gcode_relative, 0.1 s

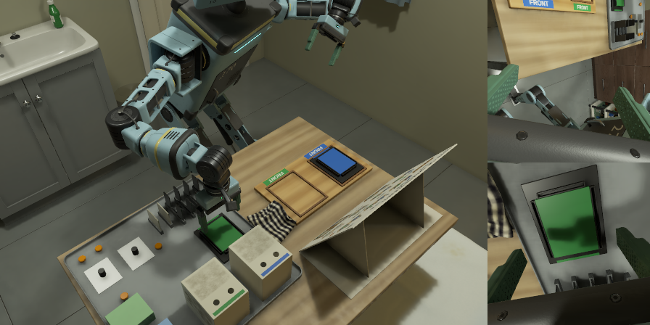R 463 -570 103, 0 0 -100, -24 -97 0, 104. L 410 100 265, 0 -74 -68, -51 -58 63, 110. Base. Camera 971 -1123 1029, -43 57 -69, 82 57 -4

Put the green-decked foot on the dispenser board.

T1 G91 G1 X-0.1 Y-0.3 Z-4.0 A0.0 B0.0 C0.3 S103.9
